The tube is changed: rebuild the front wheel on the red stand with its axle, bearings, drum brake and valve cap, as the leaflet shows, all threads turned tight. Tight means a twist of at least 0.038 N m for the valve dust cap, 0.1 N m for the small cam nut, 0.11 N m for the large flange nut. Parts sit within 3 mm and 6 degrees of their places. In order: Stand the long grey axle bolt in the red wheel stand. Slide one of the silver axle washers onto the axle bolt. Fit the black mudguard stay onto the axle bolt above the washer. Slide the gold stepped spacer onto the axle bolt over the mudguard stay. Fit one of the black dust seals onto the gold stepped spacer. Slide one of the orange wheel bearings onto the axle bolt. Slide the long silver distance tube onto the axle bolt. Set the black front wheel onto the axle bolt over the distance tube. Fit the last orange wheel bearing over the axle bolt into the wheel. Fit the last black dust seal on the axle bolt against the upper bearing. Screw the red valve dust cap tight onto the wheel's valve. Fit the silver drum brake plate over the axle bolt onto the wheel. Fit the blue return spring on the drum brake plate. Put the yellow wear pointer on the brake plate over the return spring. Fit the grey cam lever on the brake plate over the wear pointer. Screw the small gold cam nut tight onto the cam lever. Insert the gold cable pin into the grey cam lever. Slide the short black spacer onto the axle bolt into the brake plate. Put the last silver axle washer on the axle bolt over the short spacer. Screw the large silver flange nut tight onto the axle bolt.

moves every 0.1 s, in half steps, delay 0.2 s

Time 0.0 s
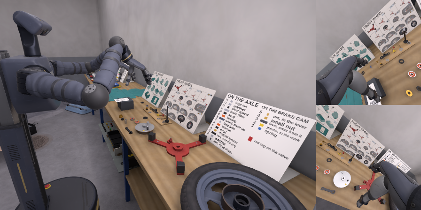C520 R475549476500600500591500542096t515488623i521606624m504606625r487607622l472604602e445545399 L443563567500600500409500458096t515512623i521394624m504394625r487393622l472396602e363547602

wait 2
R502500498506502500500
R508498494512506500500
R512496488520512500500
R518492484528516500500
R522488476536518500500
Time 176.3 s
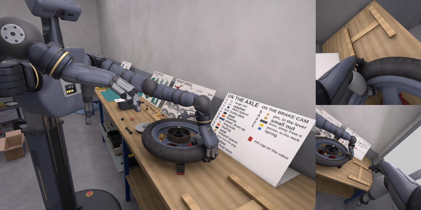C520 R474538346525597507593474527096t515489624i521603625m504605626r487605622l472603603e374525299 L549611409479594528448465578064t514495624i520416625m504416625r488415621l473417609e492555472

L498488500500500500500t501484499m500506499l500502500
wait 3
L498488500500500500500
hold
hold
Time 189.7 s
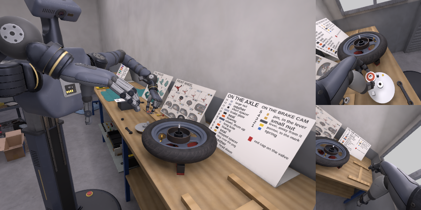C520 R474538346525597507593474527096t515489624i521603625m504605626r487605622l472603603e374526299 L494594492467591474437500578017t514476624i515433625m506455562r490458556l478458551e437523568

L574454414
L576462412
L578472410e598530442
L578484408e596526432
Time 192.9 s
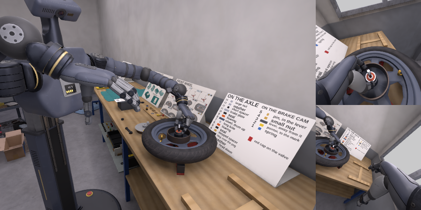C520 R474538346525597507593474527096t515489624i521603625m504605626r487605622l472603603e374525299 L530600441467591473437500577017t514476624i515432625m506455562r490458556l478458551e482547534

Lt500493499i501507499
Lt500501500i500501500
Lt500502500i500499500
Lt500502500i500498500
L500500500t500503500i500496500
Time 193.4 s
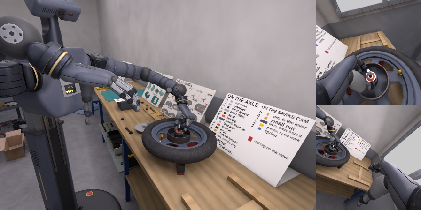C520 R474538346525597507593474527096t515489624i521603625m504605626r487605622l472603603e374525299 L530601441467591473437500577019t514477624i515431626m506455562r490458556l478458551e482547534

Lt500505500i500493500m500501503r500501502l500501501
Lm500501506r501503503l501502505
Li500497500r500501506l500501504
Lm500500506r500501504l501502504
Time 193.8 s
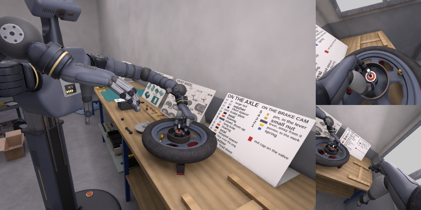C520 R474538346525597507593474527096t515489624i521603625m504605626r487605622l472603603e374525299 L530601441467591473437500577028t514482624i515424626m506456567r490460559l478460554e482547534

Lm500500505r500500503l501501504
Lt501500500m500501505r500500502l501501504
Lr500500502
Lr500500502
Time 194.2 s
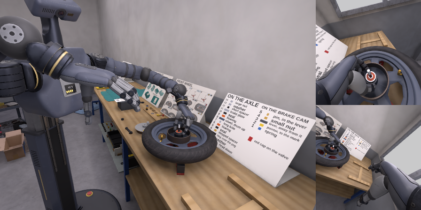C520 R474538346525597507593474527096t515489624i521603625m504605626r487605622l472603603e374525299 L530601441467591473437500577028t515483624i515424626m506456573r490460563l479461558e482547534

Lr500500502
Lr500500502
L498494500
L498482502e502484504
L498480502t500492500i500509500
Lt500488500i501513500
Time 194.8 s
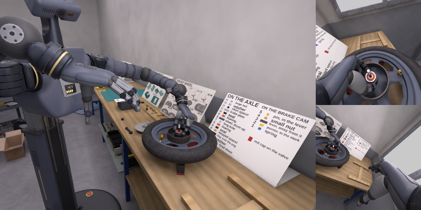C520 R474538346525597507593474527096t515489624i521603625m504605626r487605622l472603603e374525299 L530600441467591473437500577028t515483624i515424626m506457574r490460566l479461559e482545535

Lt500489500i501513500
Lt500491500i500507500
Lt500497500i500504500
Lt500497500
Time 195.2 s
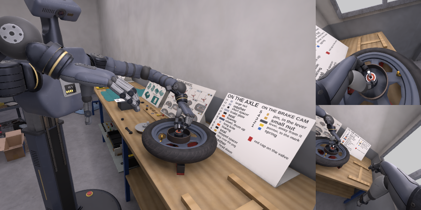C520 R474538346525597507593474527096t515489624i521603625m504605626r487605622l472603603e374525299 L530598441467591473437500577008t515470624i516437626m506457574r490460566l479461559e482544535

Lt500498499i501505498
Lt500498500i500501500
L500502500i500499500
L500510500
L500514500
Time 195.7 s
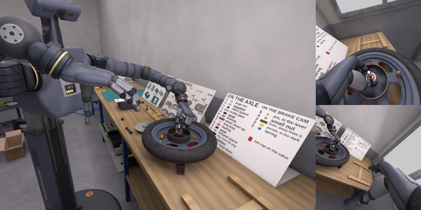C520 R474538346525597507593474527096t515489624i521603625m504605626r487605622l472603603e374525299 L530598441467591473437500577004t515467624i516440625m506457574r490460566l479461559e482545535

L500516500
L500516500
L500516500
L500512502
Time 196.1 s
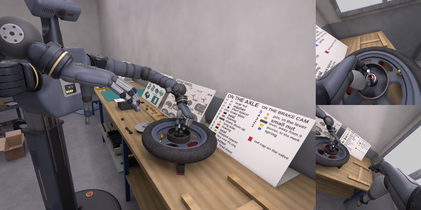C520 R474538346525597507593474527096t515489624i521603625m504605626r487605622l472603603e374525299 L530601441467591473437500577004t515467624i516440625m506457574r490460566l479461559e482546535

Lt499502500
Lt498503501i499498501
Lt498504501i499497501
hold
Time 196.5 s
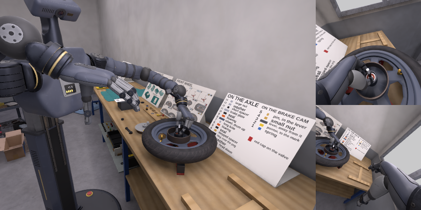C520 R474538346525597507593474527096t515489624i521603625m504605626r487605622l472603603e374525299 L530602441467591473437500577001t516465624i516441625m506457574r490460566l479461559e482547534

L500494502t497505501i499496501
L502474504
L510450508t498505501
L516432514t500501500i500500499
L526428522t501498500i500501500
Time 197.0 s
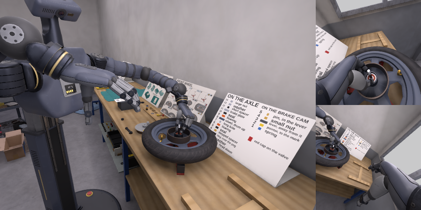C520 R474538346525597507593474527096t515489624i521603625m504605626r487605622l472603603e374525299 L531597442467591473437500577007t514469625i515438626m506457574r490460566l479461559e482545535

L540436532i500501500
L544452536
L536474530
L524490518
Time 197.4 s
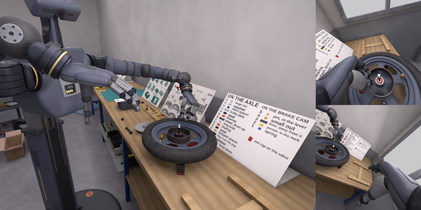C520 R474538346525597507593474527096t515489624i521603625m504605626r487605622l472603603e374525299 L539582449467591473437500577004t515467625i515439626m506457574r490460566l479461559e483540536

L510498508
hold
hold
Lt501501500i500498500
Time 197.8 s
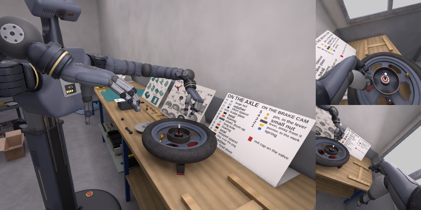C520 R474538346525597507593474527096t515489624i521603625m504605626r487605622l472603603e374525299 L542582451467591473437500577004t515467625i515439626m506457574r490460566l479461559e483540535

L500500500t500510501i499487502
Lt500525502i499475502
Lt500537499i499470500
Lt501531497i500473497
Lt501519497i501480496
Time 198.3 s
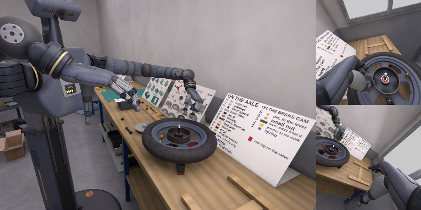C520 R474538346525597507593474527096t515489624i521603625m504605626r487605622l472603603e374525299 L542582451467591473437500577031t515485627i515420628m506457574r490460566l479461559e483540535

Lt500510498
hold
hold
hold
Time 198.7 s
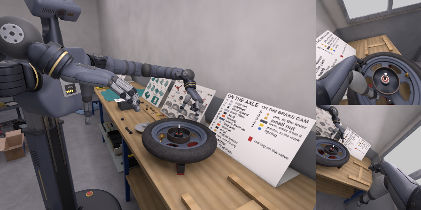C520 R474538346525597507593474527096t515489624i521603625m504605626r487605622l472603603e374525299 L542582451467591473437500577071t515512623i515395624m506457574r490460566l479461559e483540535

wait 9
Le498522496
Le496538492
Le496540490
L500500500e496540488
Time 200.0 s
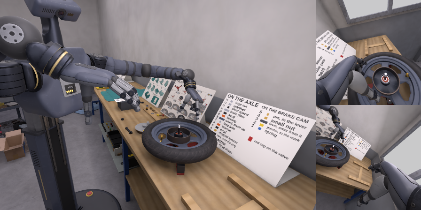C520 R474538346525597507593474527096t515489624i521603625m504605626r487605622l472603603e374525299 L542582451467591473437500577071t515512623i515395624m506457574r490460566l479461559e483544534

Le496540486
Le496540484
Le496542480
Le496540478
